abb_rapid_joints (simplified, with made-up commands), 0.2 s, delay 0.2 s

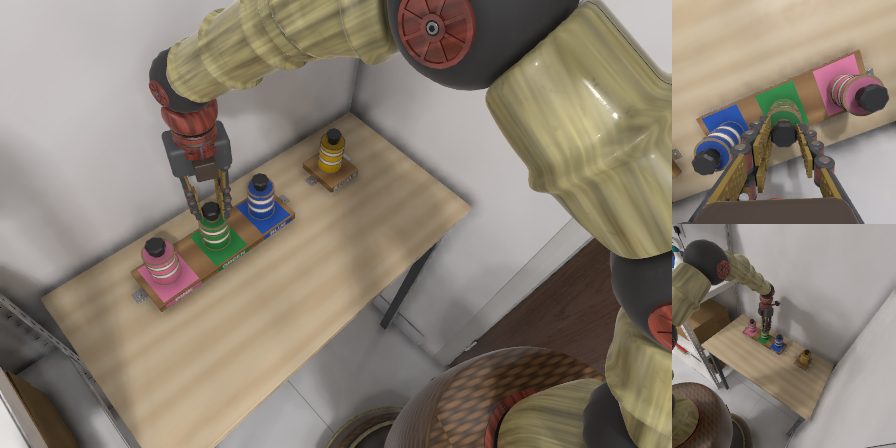R joints -29 29 28 76 0 47 -154, 603 320 133, 0 0 -100, -4 100 0, 32. Torso joints 255. Base. Camera 113 351 793, 48 -30 -82, -37 -92 12
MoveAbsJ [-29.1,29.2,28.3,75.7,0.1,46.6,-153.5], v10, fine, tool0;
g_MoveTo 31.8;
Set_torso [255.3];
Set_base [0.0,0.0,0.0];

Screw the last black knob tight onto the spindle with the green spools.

MoveAbsJ [-29.3,29.2,28.4,75.7,0.0,46.6,-118.1], v10, fine, tool0;
g_MoveTo 20.4;
Set_base [0.1,0.0,0.0];
